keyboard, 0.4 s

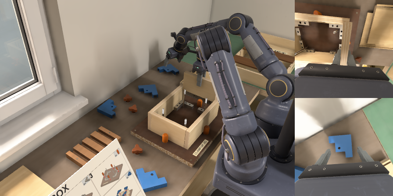R 153 844 1478, -20 91 36, 87 0 49, 87. L 252 741 1111, 0 100 0, 60 0 80, 18. Base. Camera 908, 0 60 80, 100 -1 0

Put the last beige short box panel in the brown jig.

L> f9 s1 x11
